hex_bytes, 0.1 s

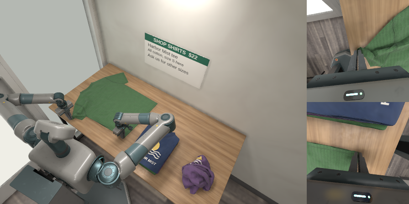R -194 1289 678, 0 100 0, -57 0 -82, 5. L -657 1297 848, 0 100 0, 58 0 82, 4. Base. Camera 1319, 3 78 63, 100 -4 0

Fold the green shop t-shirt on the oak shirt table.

800800800800800800F4381B7F17CF800800800FFF800800800
